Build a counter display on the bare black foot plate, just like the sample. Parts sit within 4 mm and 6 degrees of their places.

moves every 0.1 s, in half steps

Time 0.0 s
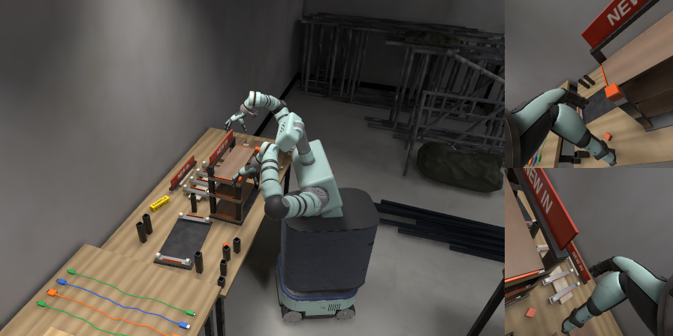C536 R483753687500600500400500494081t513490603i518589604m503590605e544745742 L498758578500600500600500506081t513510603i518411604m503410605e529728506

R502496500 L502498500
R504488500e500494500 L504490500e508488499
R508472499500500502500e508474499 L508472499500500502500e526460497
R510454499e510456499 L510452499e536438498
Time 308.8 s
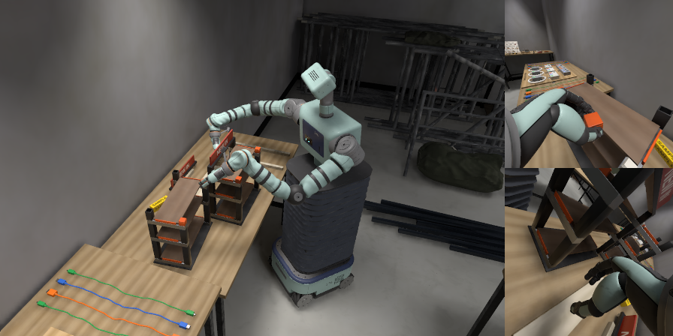C536 R458796686501600500507500400044t512511605i518568605m504567605e512751751 L452748574437570534548501588020t513477604i518445605m504444605e553759565

L504434578500462500500e451434537
L502460562500470500500e462454544
L502506542500478500500e482490540
L503550526500486500500t501490497i499507498m500503499e501518526
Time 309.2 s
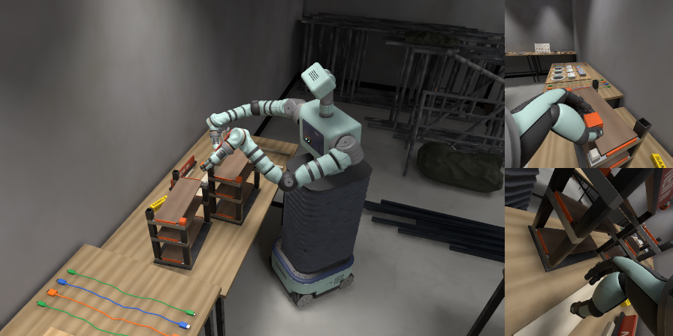C536 R458796686501600500507500400044t512511605i518568605m504567605e512751751 L452741588431570517526501597020t513477604i518445605m504444605e545751573

L503572512e513532507
L502572502e516532496
L504548498
L504518498
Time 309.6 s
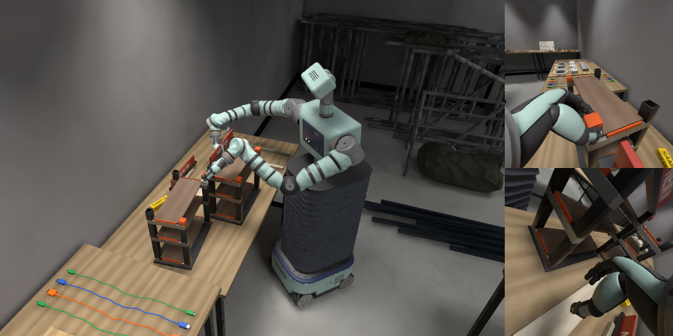C536 R458796685501600500507500400044t512511605i518568605m504567605e512751751 L452755589430570516523501597021t513478604i517445605m504444605e548757574

L504502500
L504500500
hold
L502498498
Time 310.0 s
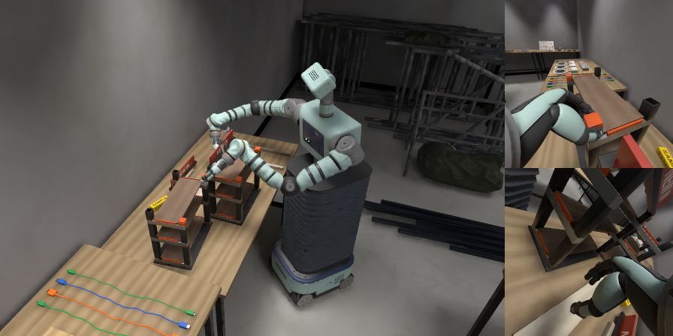C536 R458796686501600500507500400044t512511605i518568605m504567605e512751751 L452756589430570516523501597021t513478604i517445605m504444605e549758574

hold
hold
hold
L504498500
L500500498
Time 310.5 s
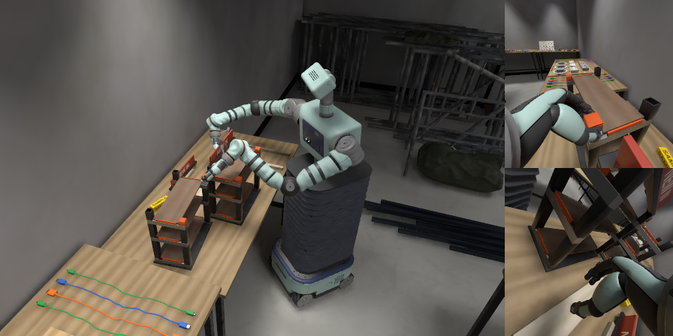C536 R458796686501600500507500400044t512511605i518568605m504567605e512751751 L452756589430570516523501597021t513478604i517445605m504444605e549758574

L500504498502498500500
L502506498
L502508500500500500500
L504508500
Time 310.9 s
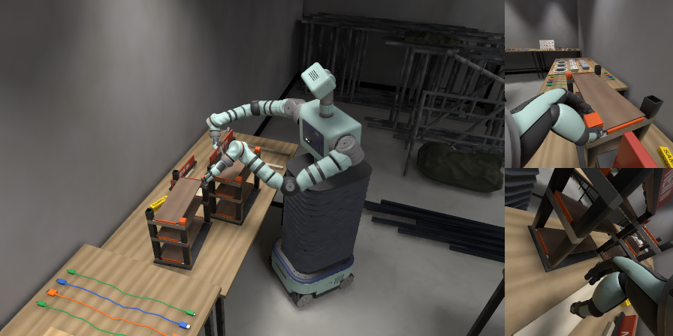C536 R458796686501600500507500400044t512511605i518568605m504567605e512751751 L451759589431570516523501597021t513478604i517445605m504444605e549758574

L504508498t500490498
L504508498
L504508500
L502506500
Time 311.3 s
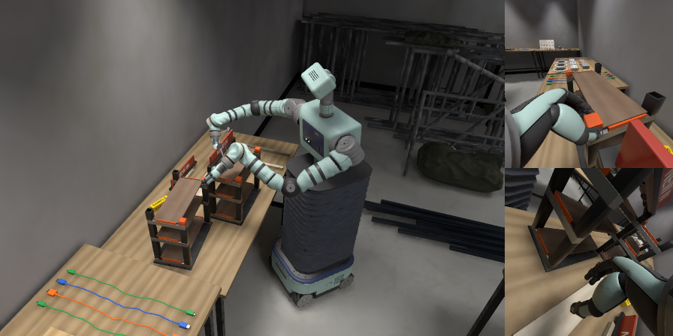C536 R458796686501600500507500400044t512511605i518568605m504567605e512751751 L451761589430570516523501597021t513478604i517445605m504444605e549759574

L502506500
L504506500
L504506500
hold
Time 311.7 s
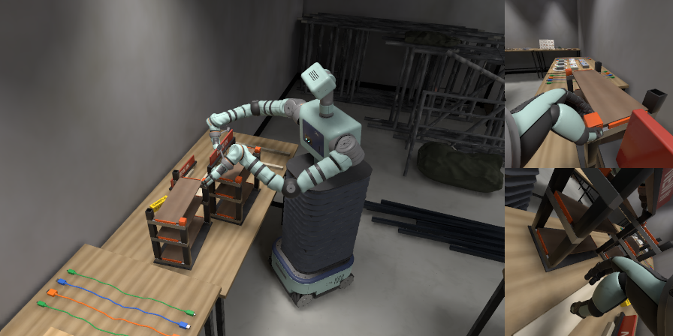C536 R458796686500600500507500400044t512511605i518568605m504567605e512751751 L451763589430570516523501597021t513478604i517445605m504444605e550760574

Lt500489497i500507498
Lt500487497i500508498m500504499
Lt500486496i500509498
R496498498500506500500t500506500i500495500m500495500 Lt500493498i500505499m500502499
R486498497500518500500 Lt500501500i499500500m500501500
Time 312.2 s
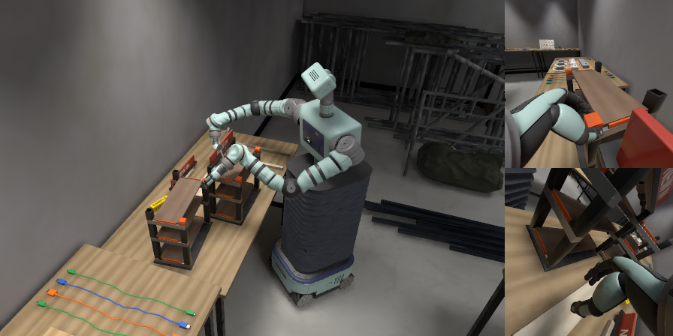C536 R457796686501600500504500400039t512513605i518565606m504565606e512751750 L451763589430570516523501597021t513478604i518444605m504444605e550760574

R472500497500534500500i500495500m500495500 Li500499500m500499500
R459502496500550502500t500505499m500498499 Lt500502500i500498500m500498500
R451504495500560502500t500501500m500499500 Lt500502500i500498500m500497500
R447504495500562500500 Lt500503500i500497500m500497500
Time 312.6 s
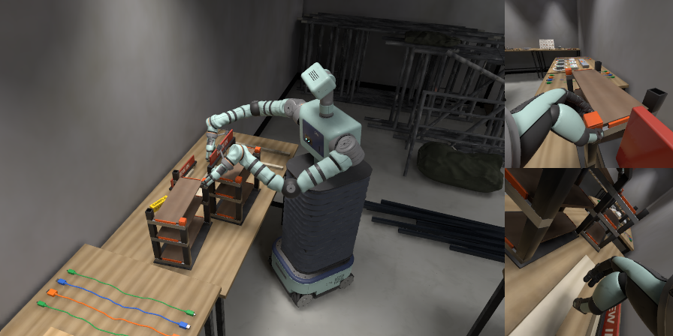C536 R449798685501600500471500404031t513518605i518562605m504561605e512751750 L451763589430570516523500597026t513480604i517442605m504442605e550760574

R445504495500564502500 L504484498t500504500i500496500m500496500
R445502495500564502500 L504464498t500508500i500492500m500492500
R445502495500564502500 L504438500i500493500e484470502
R445502495500566502500 L502412500t500505500i500495500m500495500e476456504
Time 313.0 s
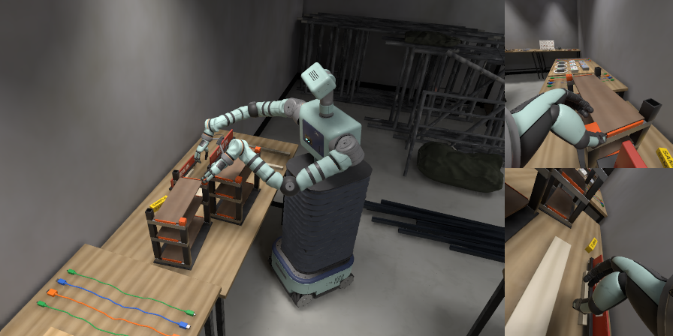C536 R434799684501600500426501433032t512517605i518562605m504561605e509751746 L451754589430570516523500597041t513487604i517434605m504434605e548757574

R445502495500566502500 L502400500e473448511
R445504493500564502500 L504396502e473446513
R445502493500564502500 L504408502e477448512
R445504495502564502500 L504432500
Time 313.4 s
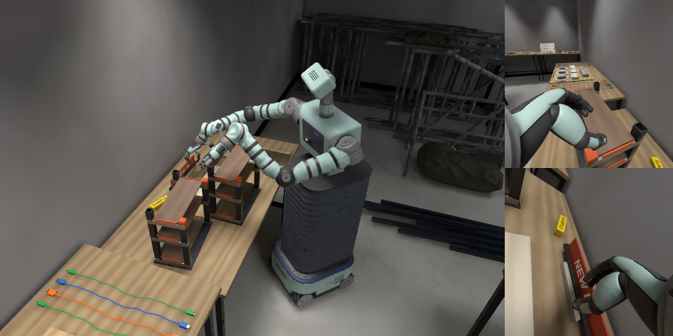C536 R422801683501600499403501475032t512517605i518562605m504561605e503754737 L451734589431570516523500597043t513488604i517433605m504432605e543746576

R445502495502564502500 L504458498
R445504493502566502500 L504482498
R451504495502560502500
R459504496502550502500
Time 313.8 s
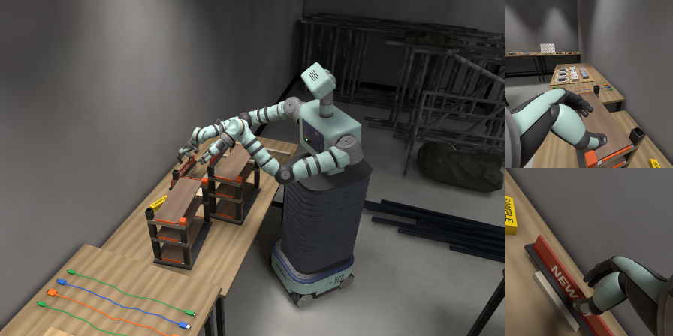C536 R410803682501600499402501520032t512517605i518562605m504561605e497756721 L451730589431570516523500597044t513489604i517433605m504432605e542743577

R474502497502536502500
R488500497502520502500
hold
R502496502500502502500
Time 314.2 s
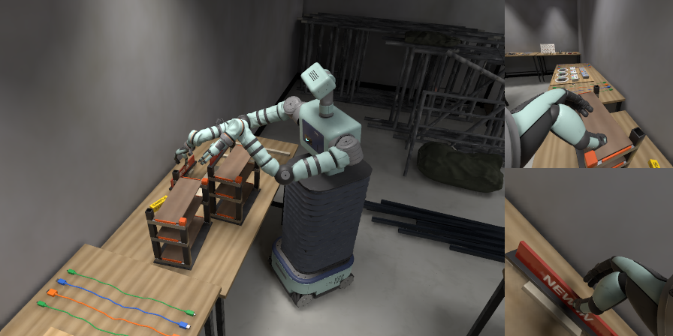C536 R407804682500600500406500533032t512517605i518562605m504561605e494755712 L451730589430570516523501597044t513489604i517433605m504432605e542744577

L504496500
R502496500
hold
hold
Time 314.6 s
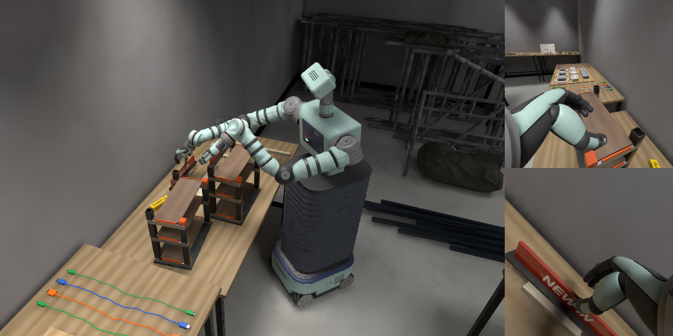C536 R406804682500600500406500533032t512517605i518562605m504561605e494755712 L451730589431570516523500597044t513489604i517433605m504432605e542744577

hold
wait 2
R504510500t500504500i500497500m500497500
R504526500t500504499m500499499
R504536500500502500500t501509498i500494499m500497499
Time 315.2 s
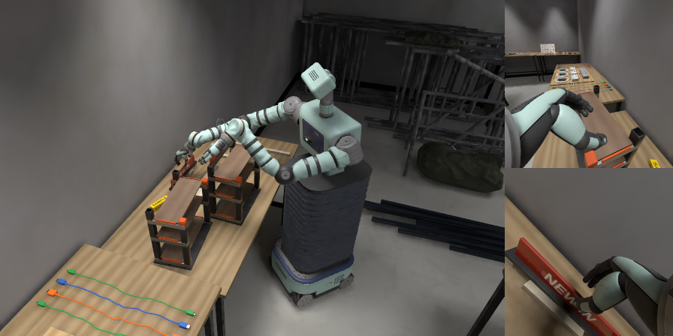C536 R406806682500600500406500533029t512518605i518560606m504560605e494756711 L451730589430570516523501597044t513489604i517433605m504432605e542744577

R506540499t500502500i500499500m500499500
R506536499t500506499i500496499m500498500
R504528500t500499500i500499500
R504514500t500503500i500496500m500496500
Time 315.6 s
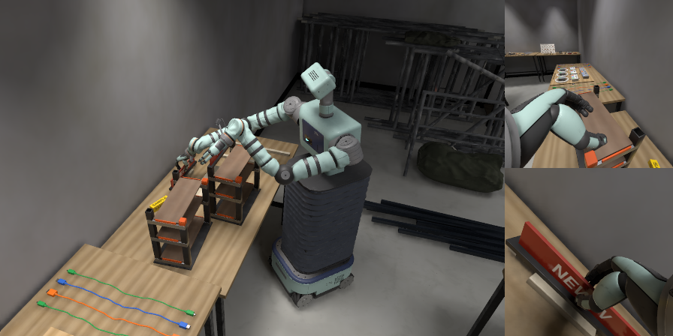C536 R407816682500600500406500534020t513525604i518556605m504558605e495758708 L451730589430570516523501597044t513489604i517433605m504432605e542744577

hold
R504496500i500496500m500496500
Rt500503500i500496500m499496500
Ri500496500m499496500
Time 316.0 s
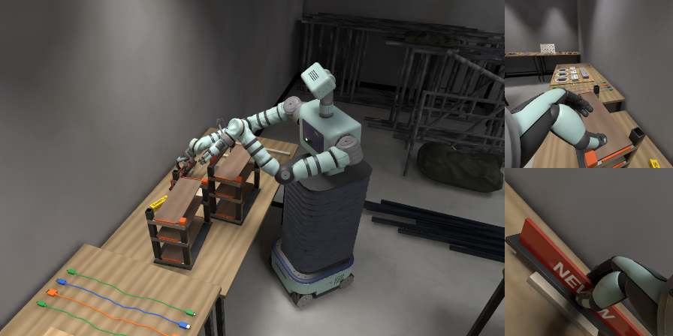C536 R407817682500600500406500534015t513526604i518552605m504554605e495758708 L451730589430570516523501597044t513489604i517433605m504432605e542744577

Rt500503500i500496500m500496500
Rt500503500i500496500m500495500
Rt500503500i500495500m500495500
Rt500503500i500495500m500495500
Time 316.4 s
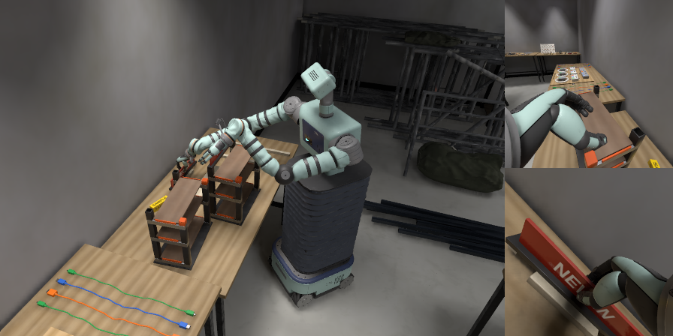C536 R407817682500600500406500534006t513529604i518548605m503548605e495758708 L451730589430570516523501597044t513489604i517433605m504432605e542744577

Rt500502500m500495500
Ri500498499m500499500
Rt500508497i499495497m500499498
Rt501515494i499491496m501497497
Rt502516494i499490496m501496498
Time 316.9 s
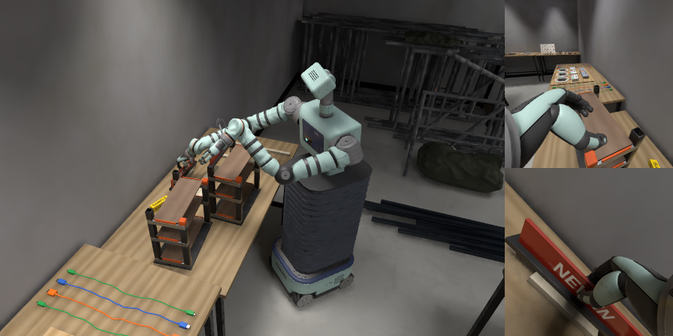C536 R407817682500600500406500534002t513530604i517545605m503546605e495758708 L451730589430570516523501597044t513489604i517433605m504432605e542744577

hold
hold
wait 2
R506494499
hold
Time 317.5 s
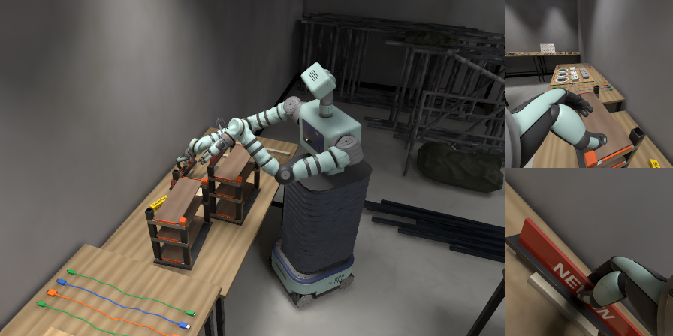C536 R407817682500600500406500534001t513531604i517545605m504546605e495758708 L451730589431570516523501597044t513489604i517433605m504432605e542744577

hold
R504476500
R504458500
R504436500
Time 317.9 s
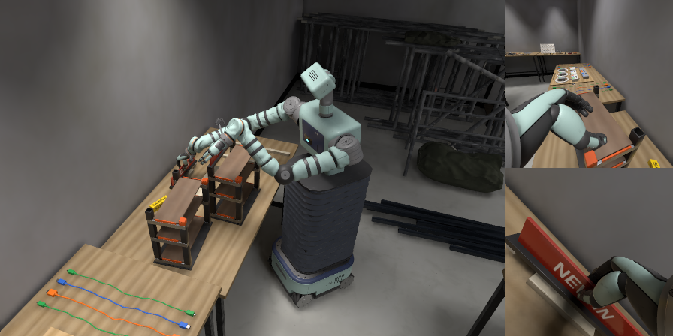C536 R407814682500600500406500534001t513531604i517545605m504546605e495758710 L451730589431570516523501597044t513489604i517433605m504432605e542744577

R504418500
R503406494
R503400488500498500500
R504400480e483462494
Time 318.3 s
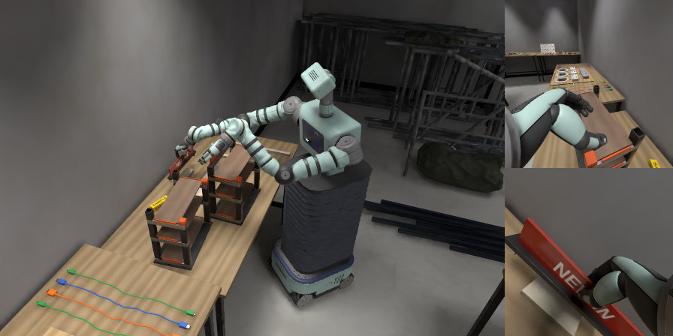C536 R407794681500600500406500533001t513532604i517545605m504546605e493753713 L451730589430570516523501597044t513489604i517433605m504432605e542744577

R503402472500498500500e482458484
R503404466500496500500e481460474
R504406463500496500500e483462470
R504406463500496500500e482458464
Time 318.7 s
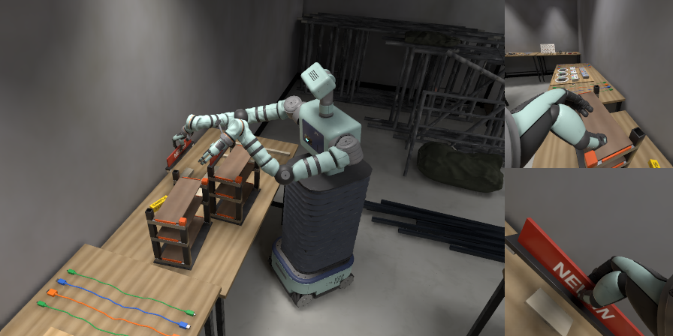C536 R407777675500600499405500531001t513532604i517545605m504546605e490744710 L451730589431570516523501597044t513489604i517433605m504432605e542744577

R502404464500496500500m500495498e484454459
R504406461500496500500e484450455
R504408461
R504404463500496500500
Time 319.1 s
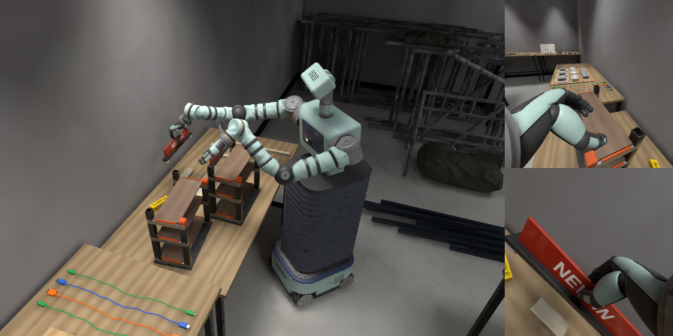C536 R406755666500600499404500529001t513532604i517545605m504546605e487734702 L451730589431570516523501597044t513489604i517433605m504432605e542744577

R504406463500496500500
R505412465500496500500
R505422469
R506440475
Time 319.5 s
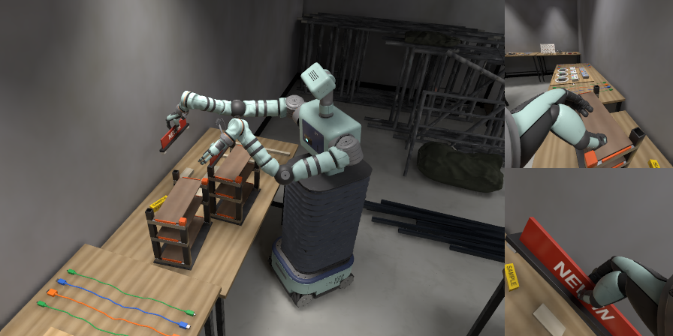C536 R406737658501600499403501526001t513531604i517545605m504546605e486721691 L451730589430570516523501597044t513489604i517433605m504432605e542744577

R504458483500498502500
R505476493
hold
hold
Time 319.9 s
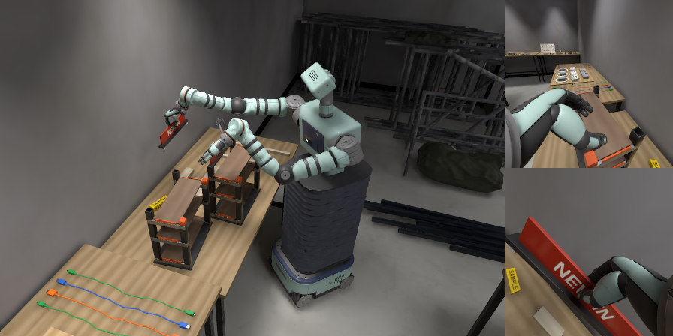C536 R406731656500600499403500525001t513531604i517545605m504546605e487717689 L451730589431570516523501597044t513489604i517433605m504432605e542744578

R506496499
hold
hold
R508496499
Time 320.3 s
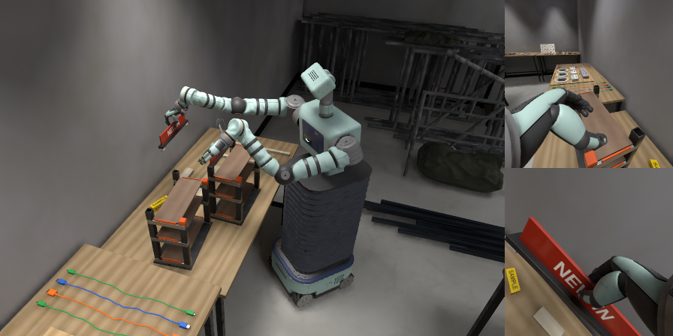C536 R406732656500600499403500525001t513531604i517545605m504545605e487717688 L451730589430570516523500597044t513489604i517433605m504432605e542744577

hold
R508496499
hold
hold
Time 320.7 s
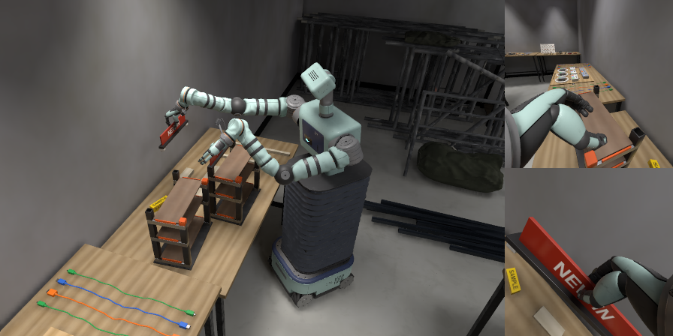C536 R407732656500600499403500525001t513531604i517545605m504546605e487718689 L451730589431570516523501597044t513489604i517433605m504432605e542744577

hold
B501502500
Rm500495497 B504509500
B508518500
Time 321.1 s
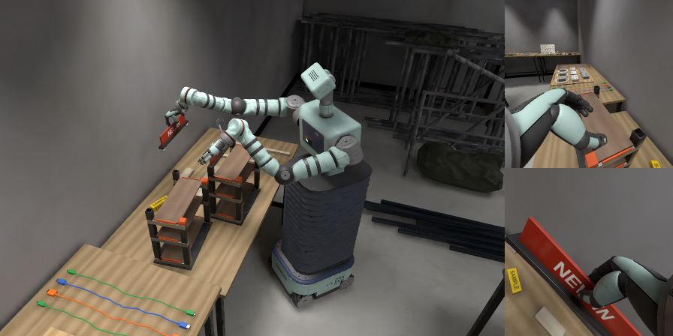C536 R407732655500600499403500525001t513531604i517545605m504545605e487718687 L451730588431570515523501597044t513489604i517433605m504432605e542744576

B513528500
B517537501
B520545501
B522551500
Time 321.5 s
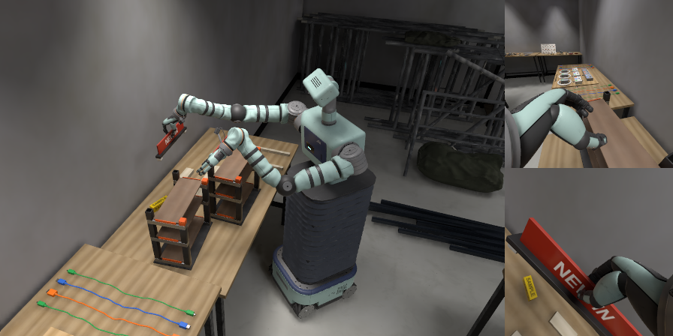C536 R407732633500600499403500525001t513531604i517545605m504545605e487717669 L452730567431570516522500597044t513489604i517433605m504432605e543744558

B525555500
B526558501
B527560501
B527561501
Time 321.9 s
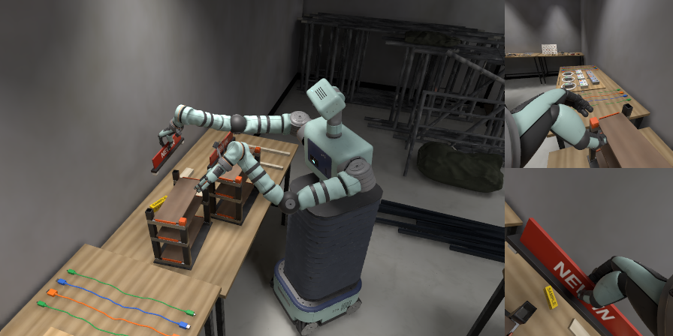C536 R408732605500600499403500525001t513531604i517545605m504545605e488718642 L453730539430570516522501597044t513489604i517433605m504432605e543744531

B527560501
B525556500
B523551500
B520545501
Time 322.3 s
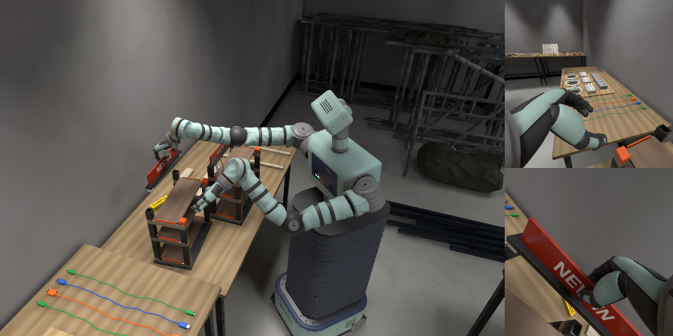C536 R409732578500600499403500525001t513531604i517545605m504545605e489718615 L454730511430570516522500598044t513489604i517433605m504432605e544744504

B517538501
B513530500
B509520500
B505511500
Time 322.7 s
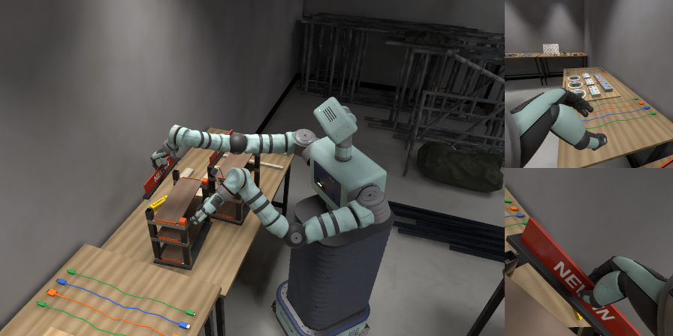C536 R410731565500600500403500524001t513531604i517545605m504545605e489718600 L455730498430570516522500598044t513489604i517433605m504432605e545744489

hold
hold
hold
hold
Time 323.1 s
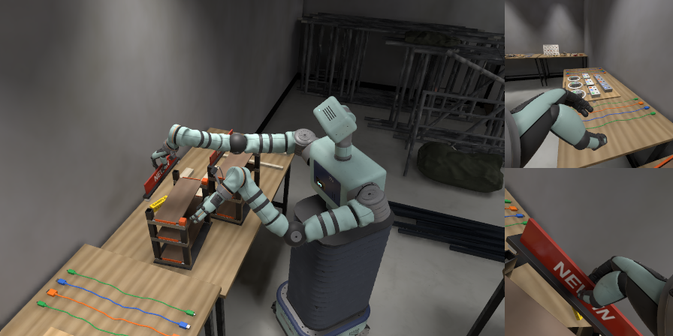C536 R409732566500600499403500524001t513531604i517545605m504545605e489718599 L455730500430570515522501598044t513489604i517433605m504432605e545744488

hold
hold
hold
hold
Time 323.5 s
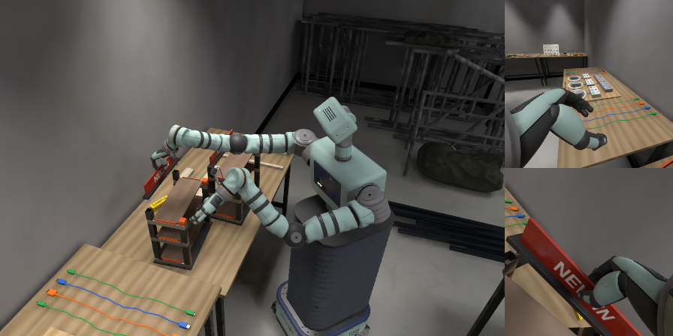C536 R409732565500600499403500524001t513531604i517545605m504545605e489718599 L455730499430570515522500598044t513489604i517433605m504432605e545744488

hold
hold
R506496497
R506496495
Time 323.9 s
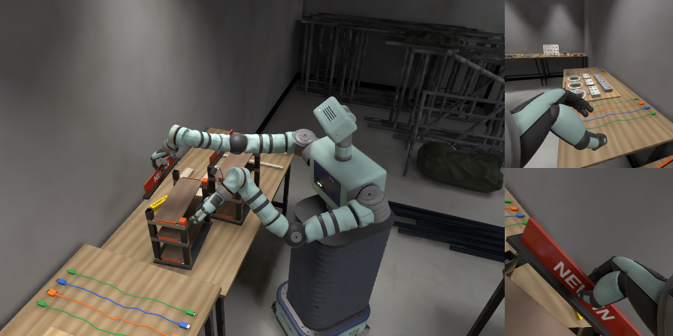C536 R409732566500600499403500524001t513531604i517545605m504545605e489718599 L454730499430570515522501598044t513489604i517433605m504432605e545744488

R506496495
R506498497500498500500
R508498497
R508498497
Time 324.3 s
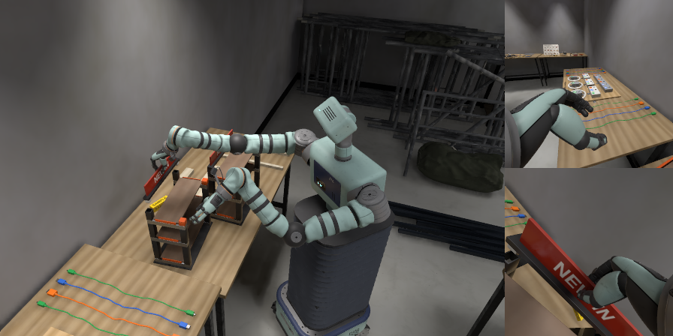C536 R409732565500600499403500524001t513531604i517545605m504545605e489718598 L454730499430570515522501598044t513489604i517433605m504432605e545744488

R506500495
R506500495
R506500495500498500500
R506502495
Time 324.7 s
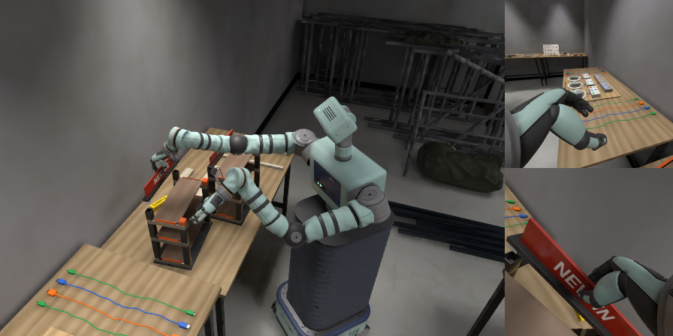C536 R409734564500600499403501523001t513531604i517545605m504545605e489718598 L454730499430570515522500598044t513489604i517433605m504432605e545744488

R506502497
R506502497
R506502497
R508502499
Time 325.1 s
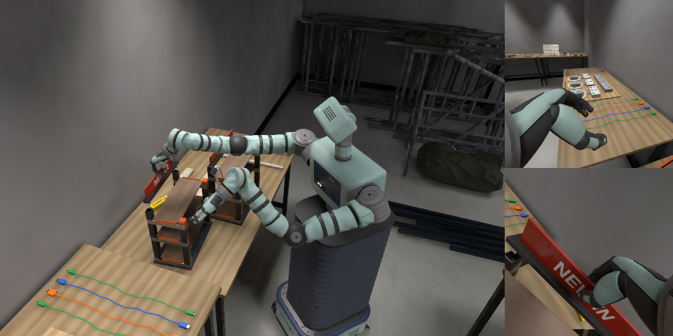C536 R409735564500600499403501523001t513531604i517545605m504545605e489719598 L454730499430570515522501598044t513489604i517433605m504432605e545744488

R508500499
R506500499
R506502499
R506502499
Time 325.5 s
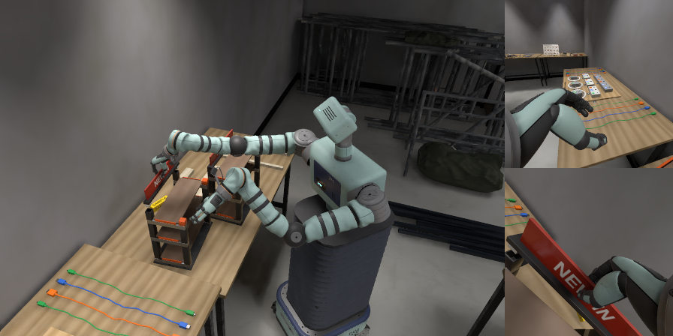C536 R409737563500600499403500523001t513531604i517545605m504545605e489720598 L455730499430570515522501598044t513489604i517433605m504432605e545744488

R506500499
R506498499
hold
R506496499
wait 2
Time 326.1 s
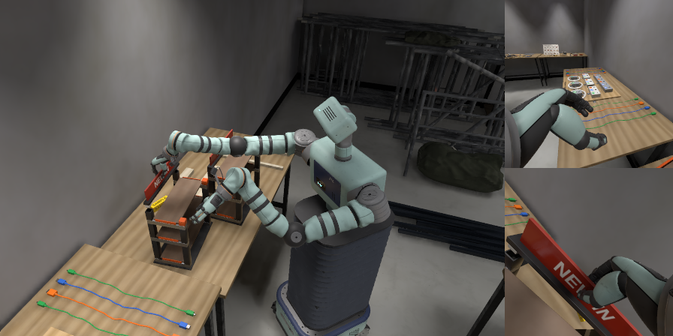C536 R409737563500600499403501523001t513531604i517545605m504545605e489721598 L454730499430570515522501598044t513489604i517433605m504432605e545744488

hold
R506498499500498502500
R506502499501496506500
R506504499501496508500
R506506499503498508500
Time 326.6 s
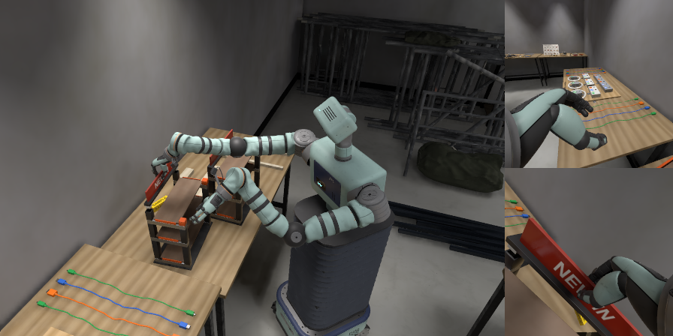C536 R409739563497600499402497521001t513531604i517545605m504545605e489724601 L455730499430570515522500598044t513489604i517433605m504432605e545744488

R506506499503498506500
R506506499
R504506500
R504506500
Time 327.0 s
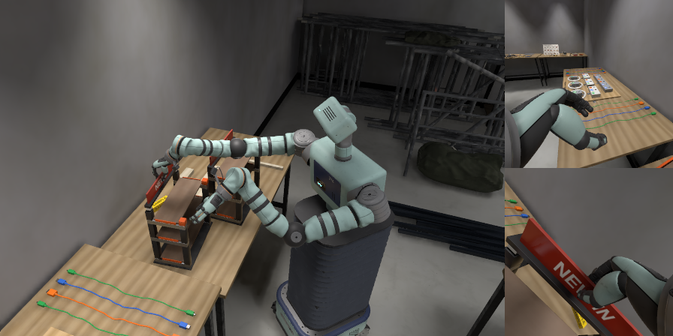C536 R409741563494600501402494520001t513531604i517545605m504545605e489726602 L455730499430570515522501598044t513489604i517433605m504432605e545744488

R506506499
R506506499
R506504499
R506504499
